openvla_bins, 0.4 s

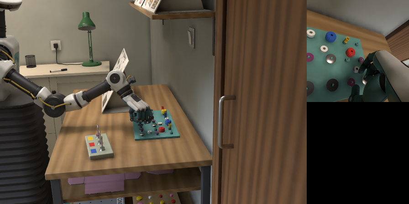R -53 96 1511, 2 95 31, 88 13 -46, 15, tips 17 26 107, 17 68 108, 6 44 75, -10 40 66, -22 39 59. Base. Camera 594, -3 -95 -30

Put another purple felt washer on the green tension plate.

128 132 129 128 128 127 40 128 128 128 128 128 128 128 128 128 128 128 128 128 128 128 128 128 128
